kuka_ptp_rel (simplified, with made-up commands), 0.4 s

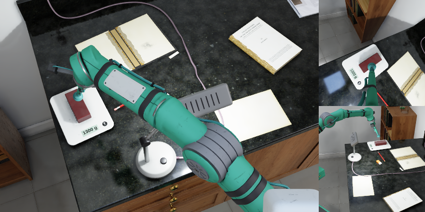R joints -72 48 8 45 -17 65 116, 317 807 124, 12 40 -91, 86 42 30, 40. Torso joints 577. Camera -166 284 1157, 46 22 -86, 40 -92 -2

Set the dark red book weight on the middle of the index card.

PTP_REL {A1 -0.02, A2 -9.31, A3 3.25, A4 8.10, A5 1.45, A6 -4.79, A7 1.54}
